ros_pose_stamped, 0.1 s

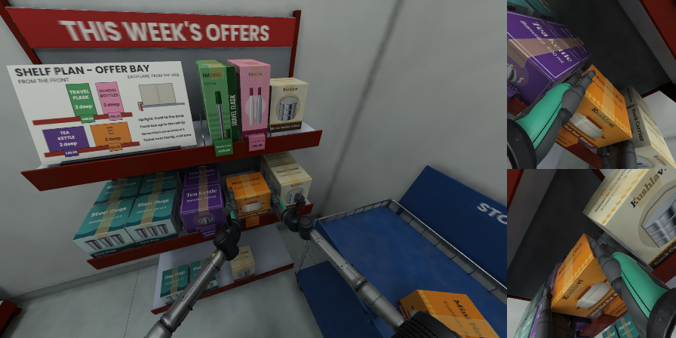R 564 -7 909, 22 97 -10, 95 -24 -22, 30, tips 58 104 73, 27 143 97, 5 154 102, -18 145 96, -35 123 85. L 554 23 918, 70 -68 -20, -66 -73 17, 34, tips 63 -101 73, 26 -146 94, 4 -155 101, -17 -144 96, -39 -122 85. Base. Head 0 36. Camera 92 2 1428, 80 0 -61, 0 -100 0
right_pose: {position: {x: 0.5639, y: -0.0067, z: 0.9085}, orientation: {x: -0.628, y: -0.396, z: -0.476, w: 0.472}}
right_gripper: {position: 0.0296}
right_thumb: {thumb_x: 0.0576, thumb_y: 0.1038, thumb_z: 0.0733}
right_index: {index_x: 0.0269, index_y: 0.1431, index_z: 0.0972}
right_middle: {middle_x: 0.0050, middle_y: 0.1536, middle_z: 0.1016}
right_ring: {ring_x: -0.0177, ring_y: 0.1447, ring_z: 0.0960}
right_little: {little_x: -0.0346, little_y: 0.1232, little_z: 0.0854}
left_pose: {position: {x: 0.5538, y: 0.0225, z: 0.9180}, orientation: {x: 0.740, y: -0.226, z: 0.563, w: 0.289}}
left_gripper: {position: 0.0343}
left_thumb: {thumb_x: 0.0634, thumb_y: -0.1011, thumb_z: 0.0733}
left_index: {index_x: 0.0263, index_y: -0.1462, index_z: 0.0936}
left_middle: {middle_x: 0.0038, middle_y: -0.1547, middle_z: 0.1007}
left_ring: {ring_x: -0.0173, ring_y: -0.1441, ring_z: 0.0959}
left_little: {little_x: -0.0393, little_y: -0.1222, little_z: 0.0854}
base: {forward: 0.0000, left: 0.0000, turn_left: 0.000}
head: {pan: 0.001, tilt: 0.627}

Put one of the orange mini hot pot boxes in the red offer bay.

right_pose: {position: {x: 0.5654, y: -0.0018, z: 0.8935}, orientation: {x: -0.625, y: -0.394, z: -0.468, w: 0.485}}
right_gripper: {position: 0.0277}
right_thumb: {thumb_x: 0.0568, thumb_y: 0.1039, thumb_z: 0.0746}
right_index: {index_x: 0.0260, index_y: 0.1406, index_z: 0.1001}
right_middle: {middle_x: 0.0037, middle_y: 0.1519, middle_z: 0.1035}
right_ring: {ring_x: -0.0182, ring_y: 0.1424, ring_z: 0.0979}
right_little: {little_x: -0.0411, little_y: 0.1206, little_z: 0.0875}
left_pose: {position: {x: 0.5568, y: 0.0149, z: 0.9010}, orientation: {x: 0.735, y: -0.225, z: 0.563, w: 0.303}}
left_gripper: {position: 0.0204}
left_thumb: {thumb_x: 0.0445, thumb_y: -0.1071, thumb_z: 0.0747}
left_index: {index_x: 0.0262, index_y: -0.1286, index_z: 0.1106}
left_middle: {middle_x: 0.0074, middle_y: -0.1468, middle_z: 0.1084}
left_ring: {ring_x: -0.0169, ring_y: -0.1423, ring_z: 0.0984}
left_little: {little_x: -0.0396, little_y: -0.1221, little_z: 0.0859}
